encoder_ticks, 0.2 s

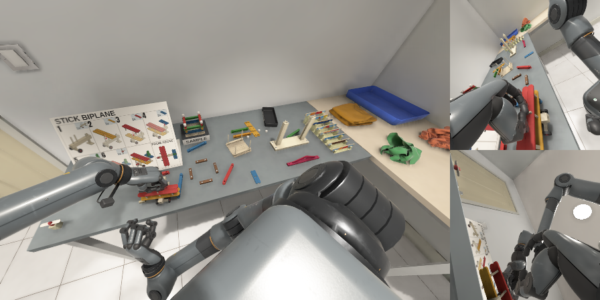R joints 22 -4 -83 46 -103 -112 80, 411 65 74, 78 -58 22, 12 49 86, 15, tips 17 24 107, 26 68 109, 6 44 75, -13 40 66. L joints 76 51 -88 109 104 -39 -35, 481 -15 76, -1 0 -100, 10 99 0, 0, tips 15 -42 106, 24 -48 107, 6 -45 63, -14 -43 57. Torso joints 637. Base. Camera 112 -49 609, 52 -41 -75, -62 -78 0
2302,2003,1101,2566,878,769,2960,15,17,24,107,26,68,109,6,44,75,-13,40,66,2918,2634,1052,3290,3229,1602,1655,0,15,-42,106,24,-48,107,6,-45,63,-14,-43,57,637,0,0,2048

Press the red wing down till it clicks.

2301,2003,1101,2565,878,769,2961,15,17,24,107,26,68,109,6,44,74,-13,40,67,2930,2647,1068,3305,3238,1585,1665,0,19,-52,101,23,-39,101,6,-45,64,-13,-43,56,637,0,0,2048
